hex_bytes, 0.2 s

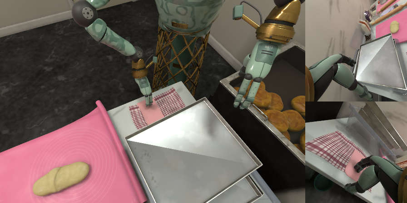R -31 639 419, -1 100 4, 28 4 -96, 47, tips 13 10 104, 18 72 105, 4 69 105. L 211 340 251, 0 100 0, 32 0 95, 81, tips 13 10 103, 18 -89 104, 3 -90 105. Camera 1355, -1 85 53, 100 1 0

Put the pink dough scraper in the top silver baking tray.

7D574783363F7F380C7E17FF8238008027EB7FE8007E27FD80C8017FD800800800000800800800800800800800800800
